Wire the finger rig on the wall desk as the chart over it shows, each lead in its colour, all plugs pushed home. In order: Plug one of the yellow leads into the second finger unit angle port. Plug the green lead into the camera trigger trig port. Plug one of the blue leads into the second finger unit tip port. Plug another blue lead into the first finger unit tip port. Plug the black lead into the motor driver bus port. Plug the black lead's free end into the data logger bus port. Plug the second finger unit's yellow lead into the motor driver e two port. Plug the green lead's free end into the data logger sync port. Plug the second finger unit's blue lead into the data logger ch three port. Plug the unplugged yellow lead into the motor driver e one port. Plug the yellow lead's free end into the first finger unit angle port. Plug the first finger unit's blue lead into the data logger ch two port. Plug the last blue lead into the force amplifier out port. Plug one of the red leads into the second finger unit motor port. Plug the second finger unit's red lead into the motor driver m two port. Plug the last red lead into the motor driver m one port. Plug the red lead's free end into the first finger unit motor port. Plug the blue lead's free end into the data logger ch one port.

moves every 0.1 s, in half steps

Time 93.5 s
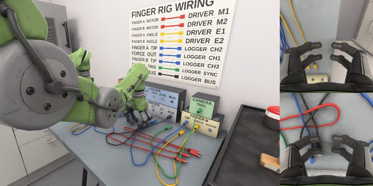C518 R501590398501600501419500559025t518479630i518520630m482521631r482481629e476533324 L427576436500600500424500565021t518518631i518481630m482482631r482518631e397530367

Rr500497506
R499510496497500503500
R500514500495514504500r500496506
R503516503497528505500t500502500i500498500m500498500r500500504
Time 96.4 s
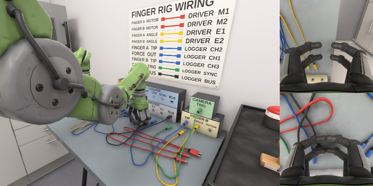C518 R501590400500600500429500570000t518494631i518506631m482505631r482492629e477532326 L427576436500600500424500565021t518518631i518481630m482482631r482518631e397530367

hold
hold
Rt500499499i500499498m500499498r500499500
Rt500492500i500507500m500507499r500493501
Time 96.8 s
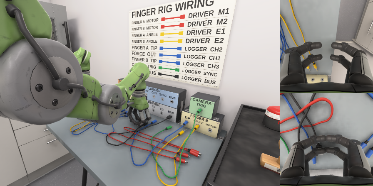C518 R501590400500600500429500570000t518493631i518507630m482505631r482492629e477532326 L427576436500600500424500565021t518518631i518481630m482482631r482518631e397530367

Rt500486500i500514500m500514499r500488501
Rt500486501i500515500m500515500r500488501
Ri500510500r500489501
Rt500497499r500492501
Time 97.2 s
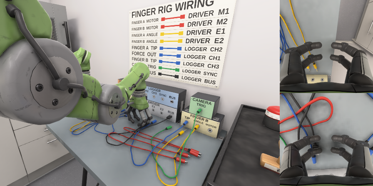C518 R501590400500600500429500570026t518479631i518521630m482520631r482480630e477532326 L427576436500600500424500565021t518518631i518481630m482482631r482518631e397530367

Rt500500499
hold
Rt500501500i500499500
Rr500499501
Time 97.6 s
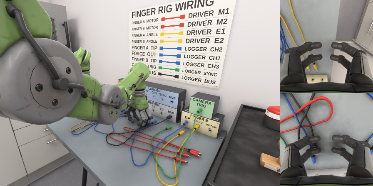C518 R501590400501600500429500570026t518479630i518521630m482521631r482477630e477532326 L427576436500600500424500565021t518518631i518481630m482482631r482518631e397530367

hold
Rr500500501
hold
Rr500501501
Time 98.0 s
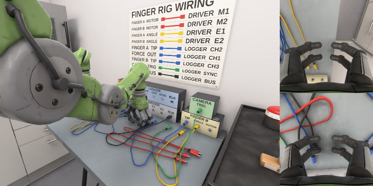C518 R501590400501600500429500570025t518479630i518520630m482521631r482478630e477532326 L427576436500600500424500565021t518518631i518481630m482482631r482518631e397530367

R499496496500500503500
R498486491498500504500
R498478488498498504500r500501501
Rr500501500
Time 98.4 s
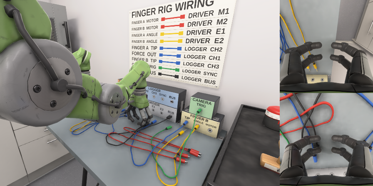C518 R501587398498600499428500570025t518480630i518520630m482521631r482479631e478531326 L427576436500600500424500565021t518518631i518481630m482482631r482518631e397530367

R498494494
hold
hold
hold
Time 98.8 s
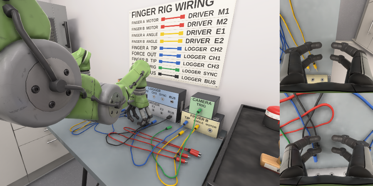C518 R501587398498600499428500570025t518480630i518520630m482521631r482479631e478531326 L427576436500600500424500565021t518518631i518481630m482482631r482518631e397530367

hold
hold
hold
hold
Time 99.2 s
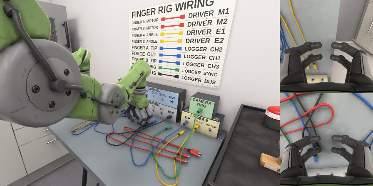C518 R501587398498600499428500570025t518480630i518520630m482521631r482479631e478531326 L427576436500600500424500565021t518518631i518481630m482482631r482518631e397530367

hold
hold
hold
R506482492502496499500
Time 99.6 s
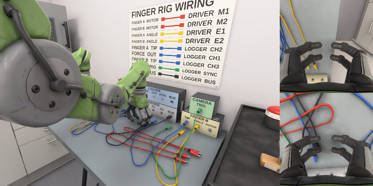C518 R501587398498600499428500570025t518480630i518520630m482521631r482479631e478531326 L427576436500600500424500565021t518518631i518481630m482482631r482518631e397530367

R514470486503492497500
R522484479503486497500
R525508476502482499500
R517514483
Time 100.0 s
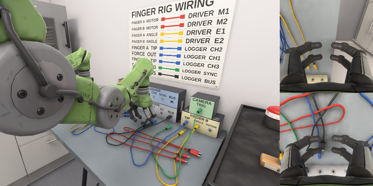C518 R505585395500600501421499562025t518480630i518520630m482521631r482479631e478532323 L427576436500600500424500565021t518518631i518481630m482482631r482518631e397530367

R506504492500494500500
R500500497
hold
hold
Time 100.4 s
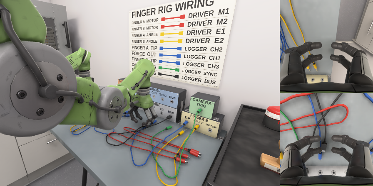C518 R506586394500600500421499561025t518480630i518520630m482521631r482479631e478532322 L427576436500600500424500565021t518518631i518481630m482482631r482518631e397530367

hold
hold
hold
hold
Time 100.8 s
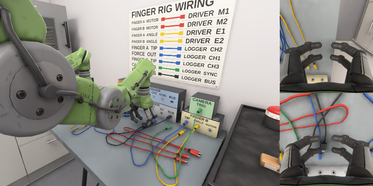C518 R506586394500600500421499561025t518480630i518520630m482521631r482479631e478532322 L427576436500600500424500565021t518518631i518481630m482482631r482518631e397530367

hold
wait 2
R502504496499518498500
R505510493499534498500
R503520495500526500500
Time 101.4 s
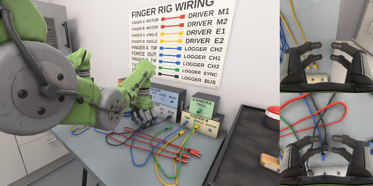C518 R506587394500600500430500572025t518480630i518520630m482521631r482479631e478533322 L427576436500600500424500565021t518518631i518481630m482482631r482518631e397530367

R502528499500510500500
R491522508500500500500
R482510516500496500500
R476504521500494500500
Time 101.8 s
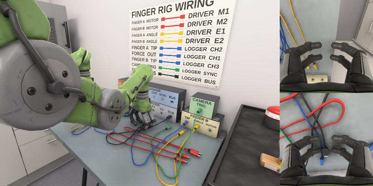C518 R505591396500600499430501572025t518479630i518520630m482521631r482479631e478533323 L427576436500600500424500565021t518518631i518481630m482482631r482518631e397530367

R478502521500492500500r500500499
R486502512
R493502504
hold
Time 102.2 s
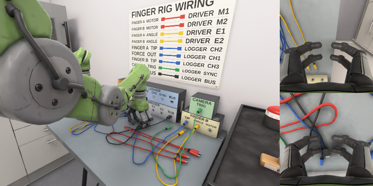C518 R502591399500600499428501569025t518479630i518520630m482521631r482479630e477532326 L427576436500600500424500565021t518518631i518481630m482482631r482518631e397530367

Rt501501501
hold
hold
hold
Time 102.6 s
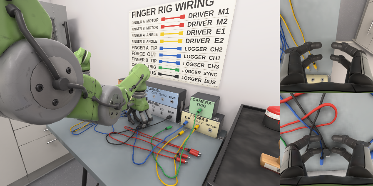C518 R502591399500600499428501569025t519480630i518520630m482521631r482479630e477532326 L427576436500600500424500565021t518518631i518481630m482482631r482518631e397530367

R498502494501498502500
R492506481503484500500t500500501
R485508470503470500500t499502501i500497500m500497500r500502501
R485508473501476502500t499503501i500495500m500495500r500504500
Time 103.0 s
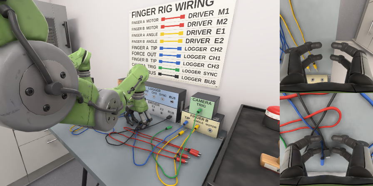C518 R500591397500600500421500561022t519482629i518520630m482520631r482479630e476534323 L427576436500600500424500565021t518518631i518481630m482482631r482518631e397530367

Rm500495500r500505500
R498506491500498500500t500502501i500495500m500495500r500505500
Ri500495500m500495500r500505500
Rt500501502i500495500m500500499r500505500
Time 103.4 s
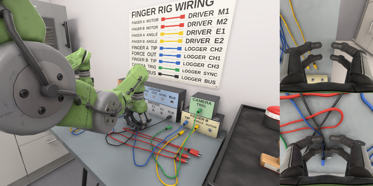C518 R500592395500600501418500557012t518485629i518513630m482515631r482484631e476534322 L427576436500600500424500565021t518518631i518481630m482482631r482518631e397530367

Rt500497502i500495500m500501500r500506500
Ri500495500r500506499
Ri500495500r500507499
Ri500495500r500507499
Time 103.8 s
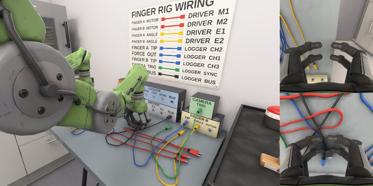C518 R500591395500600501418500557007t518484629i518508631m482518631r482487632e476534322 L427576436500600500424500565021t518518631i518481630m482482631r482518631e397530367

Ri500495500r500502499
Ri500495500
Ri500495500
Rt500503500i500496497m500494497r500507496
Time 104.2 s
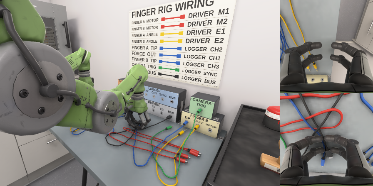C518 R500592395500600501418500557002t518484629i518502631m482518631r482487632e476534322 L427576436500600500424500565021t518518631i518481630m482482631r482518631e397530367

Rt500510496i500487489m500483490r500518489
Rt500516492i500480482m500474483r500527481
Rt500516491i500478480m500472481r500528479
Rt500516492i500477481r500527480
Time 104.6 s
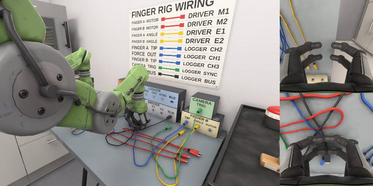C518 R500592395500600500418500557000t518488628i518501629m482509626r482494628e476535321 L427576436500600500424500565021t518518631i518481630m482482631r482518631e397530367

Rm500480487r500523483
hold
Rt501516491i500476480r500524483
Rm500479487
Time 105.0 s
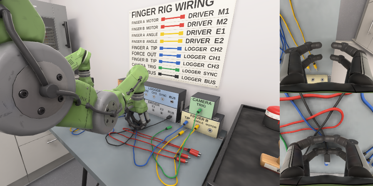C518 R500592395500600500418500557000t518489628i518502629m482509627r482494629e476534322 L427576436500600500424500565021t518518631i518481630m482482631r482518631e397530367

R499498498500500500500
Rt500516491i500475480r500525482
R500500497i500475479r500525481
Ri500474479m500478486
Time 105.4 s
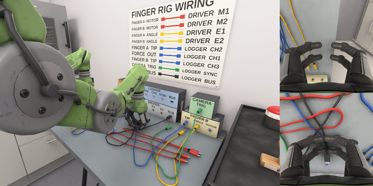C518 R500591395500600500418500557000t519489629i518502630m482509628r482494629e476534322 L427576436500600500424500565021t518518631i518481630m482482631r482518631e397530367

Rt500516490i500474478m500478485r500526481
R500498497i500473478
Rt500517489r500526480
hold
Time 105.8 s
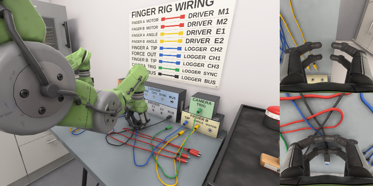C518 R500591395500600500418500557000t519490629i518502631m482509628r482494630e476534322 L427576436500600500424500565021t518518631i518481630m482482631r482518631e397530367

R499500498i500473477m500477485
Rt499516489i500474478m500478485r500525480
Rt499509494i500486488m500487492r500515489
Rt500497499i500506497m500502500r500497498
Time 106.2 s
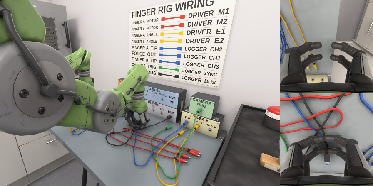C518 R500591395500600500418500557000t518489629i518503631m482509628r482493630e476534322 L427576436500600500424500565021t518518631i518481630m482482631r482518631e397530367

Rt500490502i500518500m500511503r500487501
Rt500489502i500519500m500512502r500485500
Rt500489503m500513503r500486501
Rt500492502i500506500m500508501r500494500
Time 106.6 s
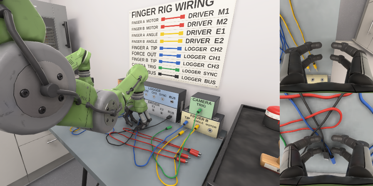C518 R500591395500600500418500557025t518480629i518521630m482521631r482479630e476534322 L427576436500600500424500565021t518518631i518481630m482482631r482518631e397530367

Rt500494502i500501500m500502500r500499500
Rt500495502m500498499
Rm500498500
Rt500498502m500498500r500501500
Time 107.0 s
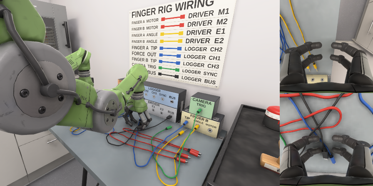C518 R500591395500600500418500557028t518477630i518521630m482521630r482479630e476534322 L427576436500600500424500565021t518518631i518481630m482482631r482518631e397530367

hold
Rt500499502
R502498496t500499502
R500486494t500500502
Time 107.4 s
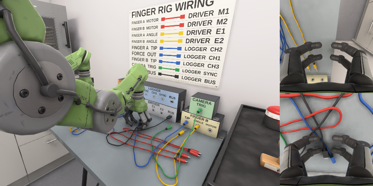C518 R500591395500600500418500557027t518477631i518521630m482520630r482479630e476534322 L427576436500600500424500565021t518518631i518481630m482482631r482518631e397530367

R500476494501500502500t500500502
R500468494t500502500
R500470494t500502499
R499480496
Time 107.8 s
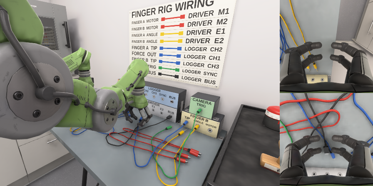C518 R500586395500600501418499557026t518478632i518521630m482520630r482479630e476533321 L427576436500600500424500565021t518518631i518481630m482482631r482518631e397530367

R500492497t500501499
hold
hold
hold
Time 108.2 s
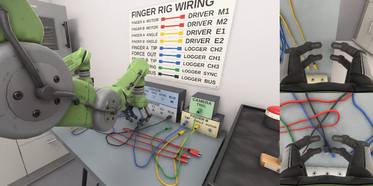C518 R500585395500600501418499557026t518479631i518521630m482520630r482479630e476533321 L427576436500600500424500565021t518518631i518481630m482482631r482518631e397530367

R502478506500498500500t500501500m500499500
R506460519498492501500i500499500m500498500r500502500
R517460554500478500500t500505498i500493497m500493497r500507497
R526478583500466500500t500501500i500499500m500499500r500501500
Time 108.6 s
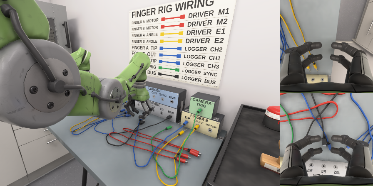C518 R502579402500600500413500549020t518482630i518518629m482517629r482483629e478528327 L427576436500600500424500565021t518518631i518481630m482482631r482518631e397530367

R529498593500462500500t500504498i500494498m500494498r500506498
R526514583500466500500t500499501i500501502m500502502r500499502
R515530548502478499500t500501499i500497499m500497499r500503499
R504538517t500499502i500502502m500503502r500497502
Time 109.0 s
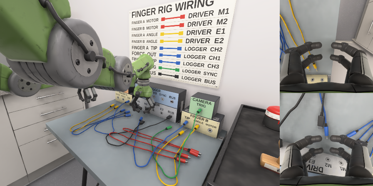C518 R506583416499600498405500530017t518483630i518516629m482515630r482484629e483517343 L427576436500600500424500565021t518518631i518481630m482482631r482518631e397530367

R500530497t500499501m500502501r500498501
Rt500499501
hold
hold
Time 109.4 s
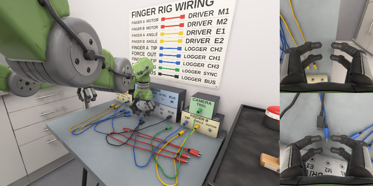C518 R506586416500600499405500530020t518482631i518518631m482517631r482482630e483518343 L427576436500600500424500565021t518518631i518481630m482482631r482518631e397530367

R499500498
hold
R497502497502498499500
R496506495502492499500
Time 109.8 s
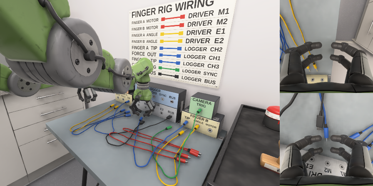C518 R506586416500600500404500529020t518482631i518518631m482518631r482482630e482518343 L427576436500600500424500565021t518518631i518481630m482482631r482518631e397530367

R495518494503490500500
R498532494
R500534494
hold
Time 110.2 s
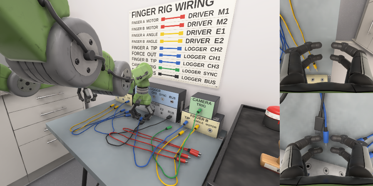C518 R506592416500600501403500526019t518482630i518518630m482517631r482482630e482520342 L427576436500600500424500565021t518518631i518481630m482482631r482518631e397530367

hold
Rt500505500i500495500m500495500r500505500
hold
Rt500505500m500495500
R500502497t500503500i500495500m500495500r500505500
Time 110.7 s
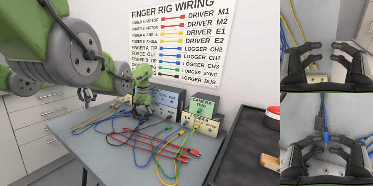C518 R506592416500600501403500526011t518487630i518514630m482513630r482487630e482520342 L427576436500600500424500565021t518518631i518481630m482482631r482518631e397530367

Rt500498500i500500501m500495500r500505500
Ri500501500m500495500
Rm500495500r500505500
Rm500495500r500505500
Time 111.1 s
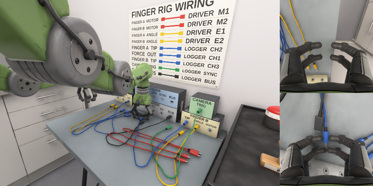C518 R506592416500600501403500526012t518485630i518513630m482508630r482492630e482520342 L427576436500600500424500565021t518518631i518481630m482482631r482518631e397530367

Rt500499501
Rt500507497i500490495m500491494r500509494
Rt500514492i500480488m500482486r500518486
Rt500519488i500474481m500476479r500524479
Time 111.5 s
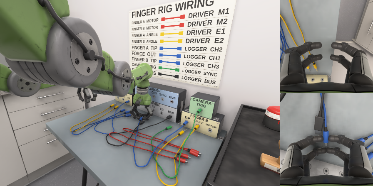C518 R506592416500600501403500526007t518488629i518511629m482506629r482494629e482520342 L427576436500600500424500565021t518518631i518481630m482482631r482518631e397530367

Ri500476484r500524481
Ri500476484m500475481
Rt500516490
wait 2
R496492511500510500500
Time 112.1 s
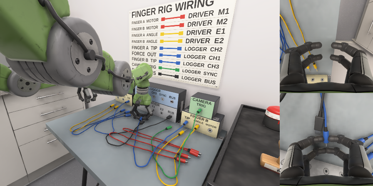C518 R506592416500600501403500526006t518489629i518511629m482504629r482495629e482520342 L427576436500600500424500565021t518518631i518481630m482482631r482518631e397530367

R494486524500518500500
R491490536499522498500
R490502535499522498500t500513492i500481488m500481486r500519487
R493502522502514499500t500504497i500493496m500493496r500507496
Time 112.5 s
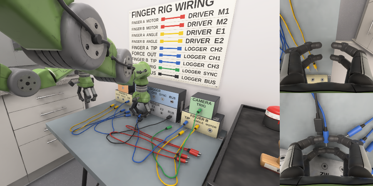C518 R504591422500600499408501539006t518489629i518511629m482504629r482495629e483511350 L427576436500600500424500565021t518518631i518481630m482482631r482518631e397530367

R497500505503506500500t500499500i500499500m500499500r500500501
Ri500501500m500501500r500499500
Rt500499500i500501500m500501500r500499500
Rt500498499i500502499m500502499r500498499
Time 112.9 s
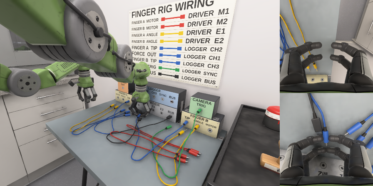C518 R504592424500600500409500542010t518486630i518513630m482506630r482493630e483509351 L427576436500600500424500565021t518518631i518481630m482482631r482518631e397530367

Rt500495499i500505499m500506499r500494499
Rt500493500i500508500m500510500r500491500
Rt501496501i500506501m500510501r500492501
Rt501500501r500494501
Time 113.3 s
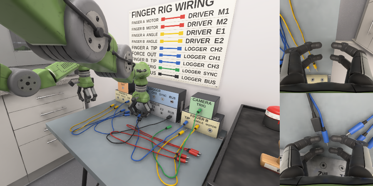C518 R504592424500600500409500541023t518480630i518519629m482515630r482485630e483509351 L427576436500600500424500565021t518518631i518481630m482482631r482518631e397530367

Ri500501501
hold
hold
hold
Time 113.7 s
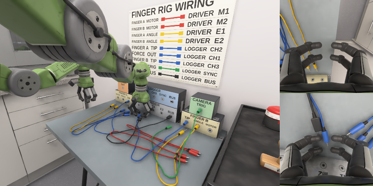C518 R504592424500600500409500541022t519482630i518520630m482518630r482482630e483509351 L427576436500600500424500565021t518518631i518481630m482482631r482518631e397530367

R498482488500498500500
R496470480500494500500
R490472464500486500500
R485480452498480501500i500498500
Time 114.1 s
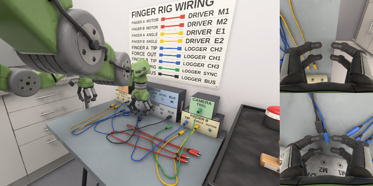C518 R503588422500600500408500539022t519482630i518520630m482518630r482482630e481516346 L427576436500600500424500565021t518518631i518481630m482482631r482518631e397530367

R483486446498480501500
R487488454498482501500
R493494470497488500500
R497498487
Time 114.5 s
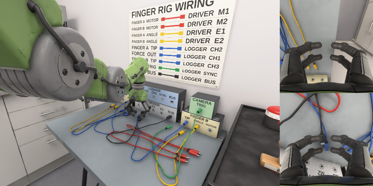C518 R500585412500600500403500526020t519482630i518518630m482518630r482482630e479523338 L427576436500600500424500565021t518518631i518481630m482482631r482518631e397530367

hold
R499500498500500500500
R500498497
hold
